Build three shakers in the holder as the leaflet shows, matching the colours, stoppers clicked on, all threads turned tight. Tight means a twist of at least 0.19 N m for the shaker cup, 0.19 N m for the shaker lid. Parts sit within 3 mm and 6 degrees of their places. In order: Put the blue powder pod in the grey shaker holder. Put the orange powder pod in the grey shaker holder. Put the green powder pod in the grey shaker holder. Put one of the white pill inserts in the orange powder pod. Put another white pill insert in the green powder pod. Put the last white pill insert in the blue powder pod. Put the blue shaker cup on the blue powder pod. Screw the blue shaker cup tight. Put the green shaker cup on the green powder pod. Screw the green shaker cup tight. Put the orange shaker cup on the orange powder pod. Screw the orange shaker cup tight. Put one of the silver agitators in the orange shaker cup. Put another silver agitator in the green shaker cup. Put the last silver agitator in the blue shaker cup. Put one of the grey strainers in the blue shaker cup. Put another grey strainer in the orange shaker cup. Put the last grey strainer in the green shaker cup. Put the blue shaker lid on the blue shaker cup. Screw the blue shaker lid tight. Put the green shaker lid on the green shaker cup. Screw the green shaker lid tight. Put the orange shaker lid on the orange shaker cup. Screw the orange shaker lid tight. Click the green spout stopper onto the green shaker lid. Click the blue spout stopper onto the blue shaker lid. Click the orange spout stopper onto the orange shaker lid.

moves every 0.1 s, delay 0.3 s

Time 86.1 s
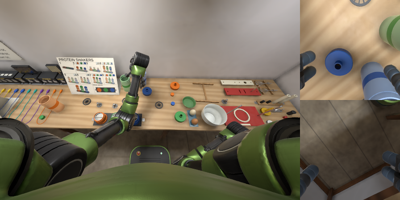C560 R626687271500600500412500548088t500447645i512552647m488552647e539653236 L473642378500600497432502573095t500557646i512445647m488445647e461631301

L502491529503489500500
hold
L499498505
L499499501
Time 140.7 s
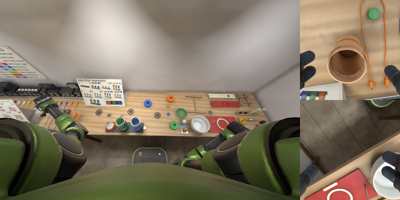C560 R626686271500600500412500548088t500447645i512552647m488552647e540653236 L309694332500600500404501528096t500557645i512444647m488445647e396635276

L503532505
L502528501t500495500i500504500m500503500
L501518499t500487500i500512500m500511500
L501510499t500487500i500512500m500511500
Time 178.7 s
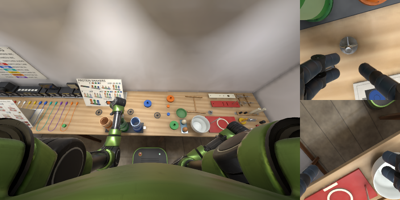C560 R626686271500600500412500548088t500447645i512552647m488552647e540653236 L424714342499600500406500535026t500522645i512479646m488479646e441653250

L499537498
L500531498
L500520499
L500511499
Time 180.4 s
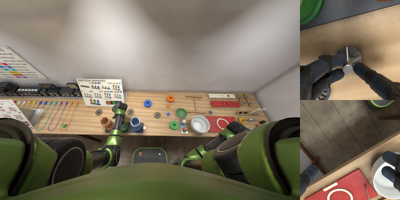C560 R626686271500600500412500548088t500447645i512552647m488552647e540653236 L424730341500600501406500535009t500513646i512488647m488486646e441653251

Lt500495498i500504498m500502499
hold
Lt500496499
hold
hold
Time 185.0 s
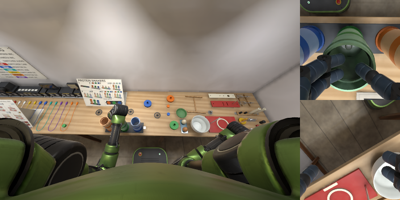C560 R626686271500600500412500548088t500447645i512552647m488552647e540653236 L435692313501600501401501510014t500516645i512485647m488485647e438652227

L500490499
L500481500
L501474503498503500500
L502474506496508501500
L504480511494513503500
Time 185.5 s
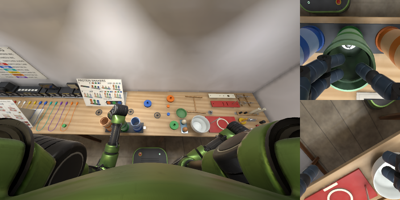C560 R626686271500600500412500548088t500447645i512552647m488552647e540653236 L435691313501600501401501510014t500516645i512485647m488485647e439652228

L505487514492517504500
L506492516491519504500
L506496516490520503500
L505498514491518502500
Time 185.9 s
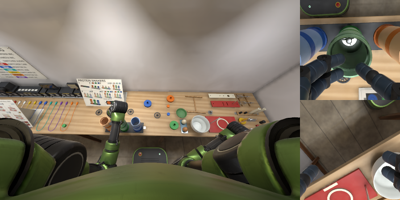C560 R626686271500600500412500548088t500447645i512552647m488552647e540653236 L435683315500600497402500518014t500516645i512485647m488485647e439653234

L504499511493514502500
L503499507496509501500
hold
hold
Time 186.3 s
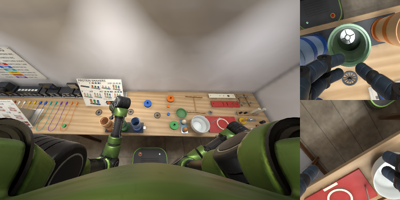C560 R626686271500600500412500548088t500447645i512552647m488552647e540653236 L437682320494599486408500539014t500516645i512485647m488485647e440654241

hold
hold
L503500490500501497500t500508500i500492500m500492500
L508500481500502494500t500517500i500483500m500484500
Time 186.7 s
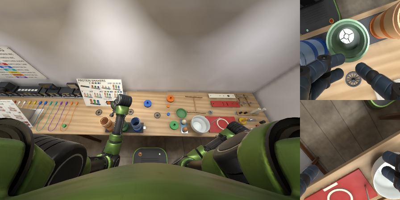C560 R626686271500600500412500548088t500447645i512552647m488552647e540653236 L438682321493599484410500543014t500516645i512485647m488485647e441654242

L515501467499503489500t500524500i500476500m500476500
L519501458499504485500t500524500i500475500m500475500
L521501454499504484500
L519503457500503485500
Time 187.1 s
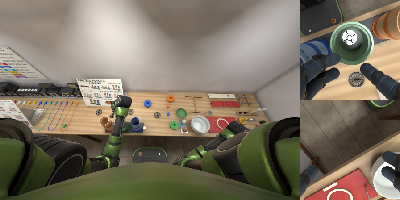C560 R626687271500600500412500548088t500447645i512552647m488552647e540653236 L440682317498599484411505545042t500531646i512471647m488471647e440653238

L514511469500502489500
L508522483m500499500
L503535493
L500543498
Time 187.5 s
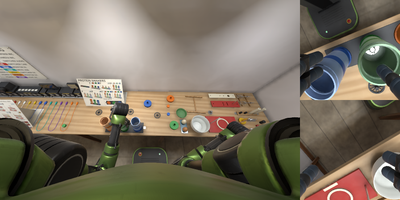C560 R626686272500600500412500548088t500447645i512552647m488552647e540653237 L446683304512598484414519548075t500546646i512454647m488454647e437652225

L499544498
L498541496
L497535494
L497531494
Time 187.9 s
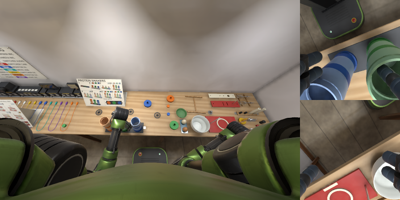C560 R626686271500600500412500548088t500447645i512552647m488552647e540653236 L447697303515597483415521548076t500547646i512454647m488454647e436651220

L497526495
L498521497
L498514500
L499508503
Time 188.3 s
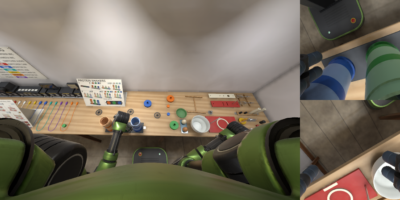C560 R626686272500600500412500548088t500447645i512552647m488552647e540653237 L447705301515597483415521548076t500547646i512454647m488454647e436650218

L498504506
L499501507
hold
L499499502
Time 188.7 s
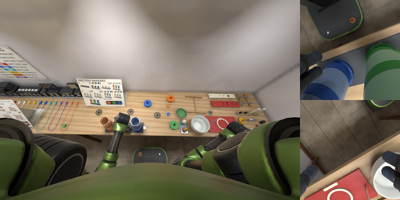C560 R626686271500600500412500548088t500447645i512552647m488552647e540653236 L446709302515598484415521548076t500547646i512454647m488454647e436650218

L499494500
L500488498
L502480498
L503474498
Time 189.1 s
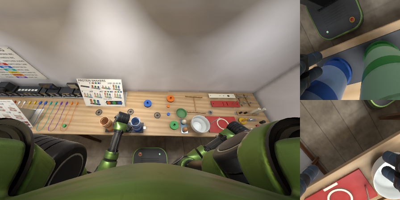C560 R626686271500600500412500548088t500447645i512552647m488552647e540653236 L446709303515598484415521548076t500547646i512454647m488454647e436650219

L503469498
L503465499
L502460499
L502457499
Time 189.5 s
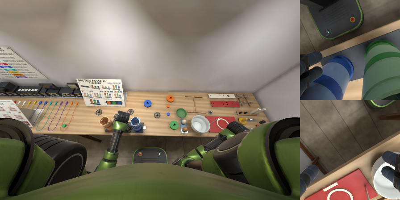C560 R626686271500600500412500548088t500447645i512552647m488552647e540653236 L447701303515598484415521548076t500547646i512454647m488454647e436650219

L501459499
L500465501
L495476508500501503500
L490486519500501507500
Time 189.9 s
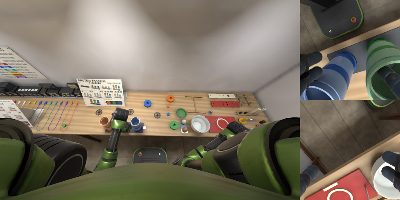C560 R626686271500600500412500548088t500447645i512552647m488552647e540653236 L447688303515598484415521548076t500547646i512454647m488454647e436651221

L484492533500501513500
L480494543500501516500
L480494544501501517500
L483495537501501514500
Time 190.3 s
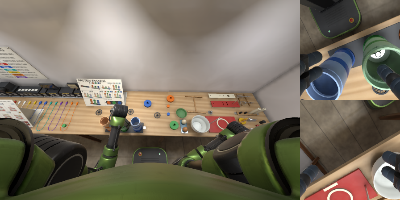C560 R626686272500600500412500548088t500447645i512552647m488552647e540653237 L445683308509598484414516549076t500547646i512454647m488454647e438652228

L489497524501501510500
hold
L497499503
hold
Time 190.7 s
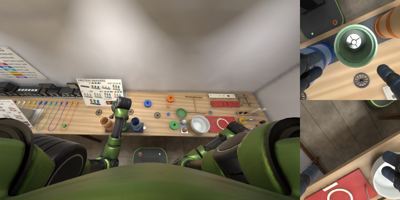C560 R626687271500600500412500548088t500447645i512552647m488552647e539653236 L439682319493599484413502550076t500547646i512454647m488454647e440654239

hold
hold
R503495511500496500500t500505500i500496500m500496500 L491496493501496500500
R507491523500490500500t500513500i500489500m500488500 L480494486502492500500
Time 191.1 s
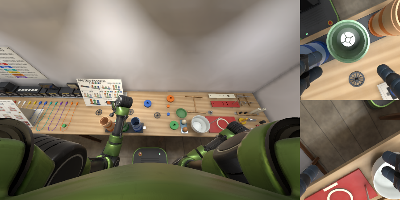C560 R626686271500600500412500548088t500447645i512552647m488552647e540653236 L438682321491598485413500550076t500547646i512454647m488454647e440654241

R513489539500484500500i500489500 L465494475503486501500
R517490551500479500500t500512500i500488500m500488500 L454496467504482501500
R519493559500476500500t500512500i500488500m500488500 L447499461505479501500
R520495563501474500500t500512500i500488500m500488500 L443502459505477501500
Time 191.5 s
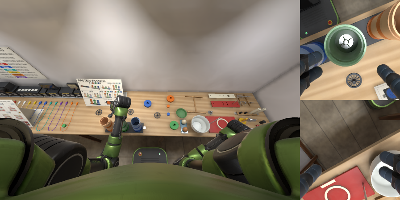C560 R628685277500600500409500541069t500457645i512544647m488543647e543653238 L434681318492599486410499544076t500547646i512454647m488454647e440653237

R520496564501473500500t500512500i500488500m500488500 L442504458505476501500
R521497565501473500500t500511500i500488500m500488500 L442505457505476501500
R521498565501474499500t500505500i500494500m500495500 L442505458505476501500
R521499564501474499500t500504500i500494500m500495500 L442506458504476501500
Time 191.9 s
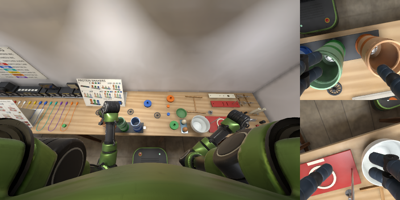C560 R634683296499600499401500516043t500470645i512531647m488530647e554654246 L417681306495599489402497522076t500547646i512454647m488454647e442652226

R520501564501474500500t500502499i500498499m500498499 L441506458504476501500
R520504564501473500500t500507498i500494498m500494498 L441506457504476501500
R520509565501473500500t500502499i500498499m500498499 L441506457504476501500
R520515564501474499500t500506498i500495499m500495499 L441507458504476500500
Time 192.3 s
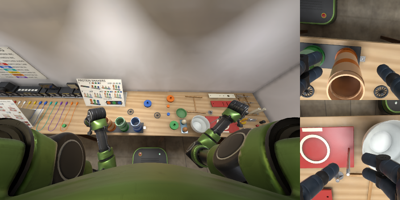C560 R641683319500600499401500484028t500478645i512523646m488522646e564652256 L397683292498600494400497493076t500547646i512454647m488454647e450651221

R520525562501475499500t500497501i500501501m500501501 L441507458503476500500
R518534559501476499500t500502500i500499500m500499500 L442507459503477500500
R516546551501479500500t500496502i500502501m500502501 L449506463503480500500
R513555541502483500500 L458504470502484500500
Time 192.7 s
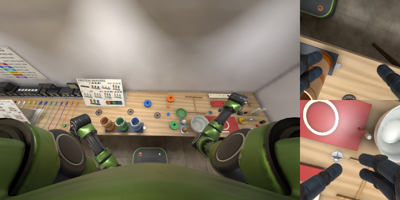C560 R647687336500600499408499460020t500482644i512519646m488519645e573648268 L381685281500600498404499471076t500547646i512454647m488454647e456651227

R508558527502488500500 L473502480501490500500
R505554515 L485501489
R502538505
R500521501
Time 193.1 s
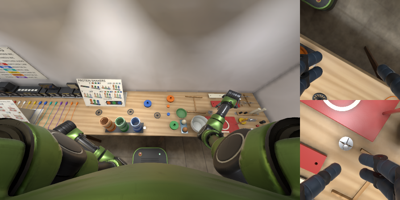C560 R652703351500600499418499442025t500478645i512521646m488520646e581643276 L368686271501600500412501453076t500547646i512454647m488454647e454652235

hold
R499502499
hold
hold
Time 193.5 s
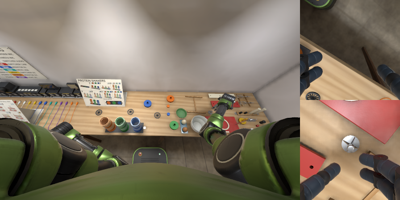C560 R652712353500600500420500440026t500478646i512521646m488521646e582641278 L366686270500600500412500452076t500547646i512454647m488454647e453653236

hold
hold
R500499498
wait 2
R501509497500499500500
R502521496
R502534495
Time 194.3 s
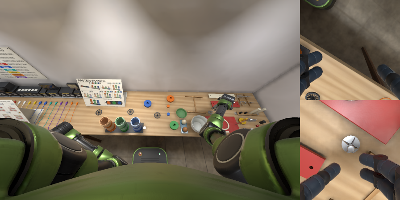C560 R652713353500600500420500440026t500478646i512521646m488521646e582641278 L366686270500600500412500452076t500547646i512454647m488454647e453653236

R502540496
R501537497
R500531498
R500519499
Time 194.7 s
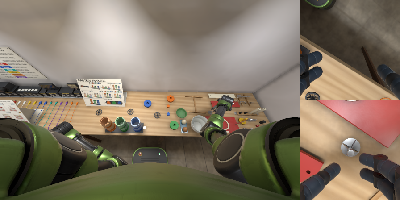C560 R653719352500600500421500439026t500478646i512521646m488521646e584640280 L366686270500600500412500452076t500547646i512454647m488454647e453653236

R499511498
hold
hold
hold
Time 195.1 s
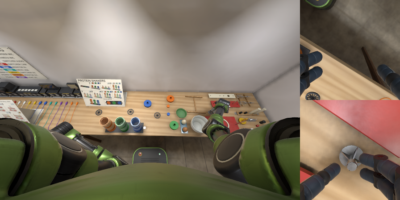C560 R653729352500600500420500439026t500478646i512521646m488521646e586638282 L366686270500600500412500452076t500547646i512454647m488454647e453653236

Rt500504500i500496500m500496500
Rt500505500
Rt500505500i500495500m500495500
Rt500505500i500495500m500495500
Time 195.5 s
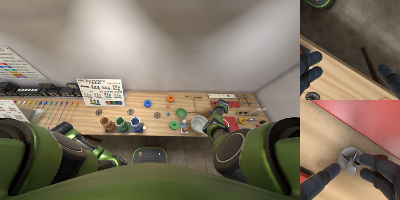C560 R653730351500600500420500439023t500480646i512520646m488519646e587638282 L366686270500600500412500452076t500547646i512454647m488454647e453653236

Rt500505500i500495500m500496500
Rt500505500i500495500m500495500
Rt500505500i500495500m500495500
Rt500501500i500495500m500495500
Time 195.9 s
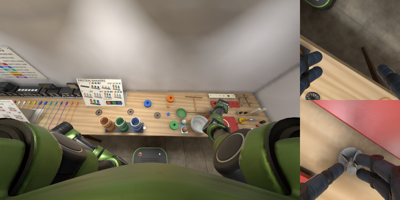C560 R653730351500600500421500439012t500485646i512515647m488514646e586638282 L366686270500600500412500452076t500547646i512454647m488454647e453653236

Ri500495500m500501500
Rt500502499i500499500m500498499
Rt500506498i500499499m500496499
Rm500496499
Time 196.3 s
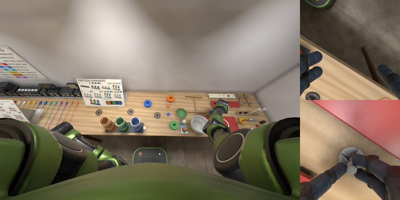C560 R653730351500600500421500439007t500486646i512510647m488512647e587638282 L366686270500600500412500452076t500547646i512454647m488454647e453653236

hold
Ri500498499
hold
hold
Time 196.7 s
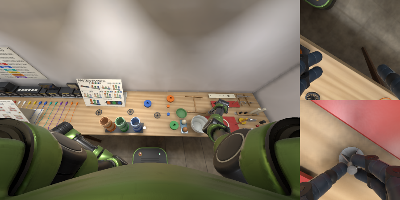C560 R653730351500600500421500439006t500488646i512510646m488512647e587638282 L366686270500600500412500452076t500547646i512454647m488454647e453653236

R496489501500499500500
R490479503500498500500
R475469507500495500500
R458466511500492500500
R444466515500489500500
R437468516500487500500m500495498
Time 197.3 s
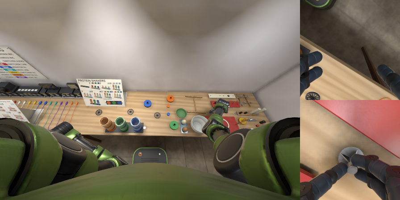C560 R651725352500600500422500438006t500488646i512510646m488512647e583640280 L366686270500600500412500452076t500547646i512454647m488454647e453653236

R433471515499486500500
R431474514499485500500m500494498
R430476513500485500500
R430476511500485501500
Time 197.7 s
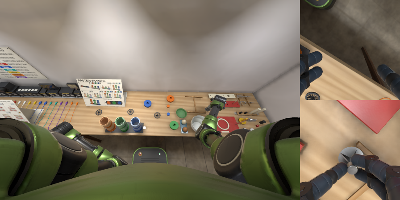C560 R636716357501600500429500430006t500488646i512510646m488512647e573646274 L366686270500600500412500452076t500547646i512454647m488454647e453653236

R429477509500485501500
R429477507500485501500
R428479504500484501500
R429479503500484501500
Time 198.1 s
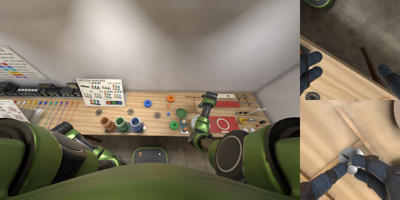C560 R614709361501600500441500419006t500488646i512510646m488512647e564649269 L366686270500600500412500452076t500547646i512454647m488454647e453653236

R428479500500484501500
R428480498499484501500
R428480496500484501500
R428480494500484501500
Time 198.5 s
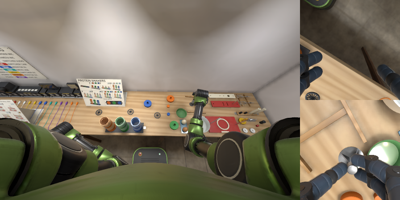C560 R589702363501600500457500410006t500488646i512510646m488512647e558651264 L366687270500600500412500452076t500547646i512454647m488454647e453653236

R429480491500484501500
R429480489499484501500
R430481486499484501500
R430481484500484501500
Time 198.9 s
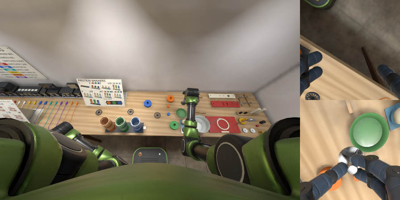C560 R570696362501600500471500404006t500488646i512510646m488512647e553652260 L366687270500600500412500452076t500547646i512454647m488454647e453653236

R430482481500484501500
R431481479500484501500
R431482476499484501500
R432482474499483500500
